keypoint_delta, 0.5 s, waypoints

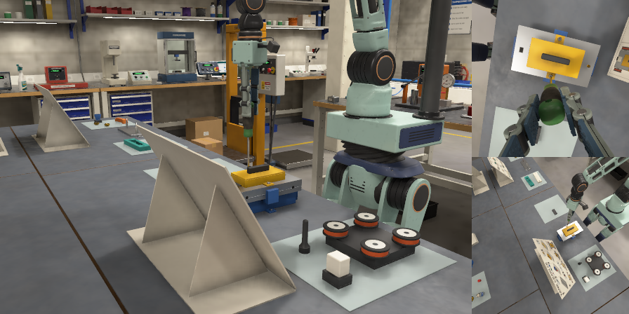R 39 172 1179, 0 100 0, -49 0 -87, 31. Base. Camera 442, 0 26 97, 100 0 0

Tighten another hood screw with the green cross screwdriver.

R499509499488500472512500530 B500500500
